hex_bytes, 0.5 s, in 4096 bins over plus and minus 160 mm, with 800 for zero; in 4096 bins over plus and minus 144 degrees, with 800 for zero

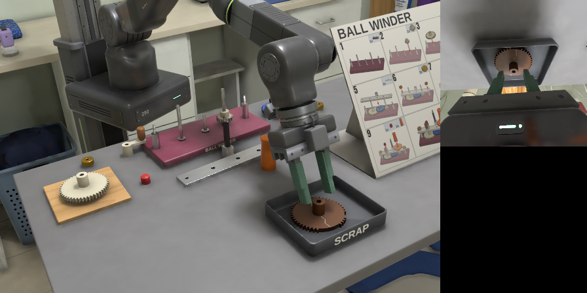R 130 489 705, 19 93 -32, 85 0 52, 42. Camera 543, -3 48 87, 100 7 0

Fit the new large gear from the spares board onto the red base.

A724F55E780483D8089E7
